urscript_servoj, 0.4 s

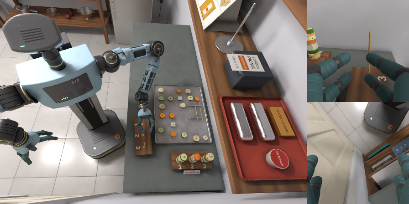R joints 143 70 -117 139 -61 93 132, 301 -219 274, 0 0 -100, -39 92 0, 112, tips 19 -66 131, 19 66 131, -19 66 131, -19 -66 131. L joints 67 93 -121 132 -79 -42 -130, 432 266 128, 93 -35 -13, -35 -94 -2, 21, tips 19 19 131, 19 -18 131, -19 -18 131, -19 18 131. Torso joints 738. Base. Camera 671 76 1027, -38 31 -87, 52 85 8
servoj([2.4947, 1.2182, -2.0358, 2.4175, -1.0641, 1.6290, 2.3121]) # right
rq_move(0) # right
set_thumb([0.019, -0.066, 0.131]) # right
set_index([0.019, 0.066, 0.131]) # right
set_middle([-0.019, 0.066, 0.131]) # right
set_ring([-0.019, -0.066, 0.131]) # right
servoj([1.1712, 1.6309, -2.1124, 2.3029, -1.3875, -0.7415, -2.2696]) # left
rq_move(207) # left
set_thumb([0.019, 0.019, 0.131]) # left
set_index([0.019, -0.018, 0.131]) # left
set_middle([-0.019, -0.018, 0.131]) # left
set_ring([-0.019, 0.018, 0.131]) # left
set_torso([0.738])
set_base([0.000, 0.000, 0.0000])

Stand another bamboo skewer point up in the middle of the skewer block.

servoj([2.4929, 1.2149, -2.0366, 2.4141, -1.0659, 1.6276, 2.3107]) # right
servoj([1.0915, 2.0393, -1.5721, 2.3328, -1.1513, 0.0322, -2.2231]) # left
rq_move(192) # left
set_thumb([0.019, 0.022, 0.131]) # left
set_index([0.019, -0.021, 0.131]) # left
set_middle([-0.019, -0.022, 0.131]) # left
set_ring([-0.019, 0.022, 0.131]) # left
set_base([0.000, 0.000, -0.0003])
